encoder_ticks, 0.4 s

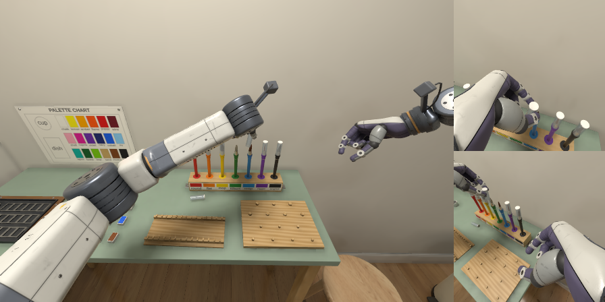R joints 72 60 -46 76 108 -82 11, 585 -334 262, -25 57 -79, 95 31 -8, 13, tips 15 27 125, 15 67 126, 6 43 74, -10 40 66, -21 39 59. L joints 81 7 -65 82 27 -86 110, 696 -69 263, 42 -47 -77, -81 -59 -8, 6, tips 16 -32 125, 16 -61 126, 7 -44 67, -9 -41 60, -21 -40 54. Torso joints 626. Base. Camera 139 1 558, 84 1 -55, 1 -100 0
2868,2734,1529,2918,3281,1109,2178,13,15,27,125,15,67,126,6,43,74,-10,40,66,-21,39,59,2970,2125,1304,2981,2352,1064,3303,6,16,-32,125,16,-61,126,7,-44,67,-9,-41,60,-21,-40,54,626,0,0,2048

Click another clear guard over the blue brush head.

2868,2734,1530,2918,3282,1110,2179,13,15,27,125,15,67,126,6,44,73,-10,40,66,-21,39,59,2942,2104,1324,2925,2298,1126,3401,0,16,-37,123,16,-57,124,7,-44,67,-10,-41,60,-21,-40,54,626,0,0,2048
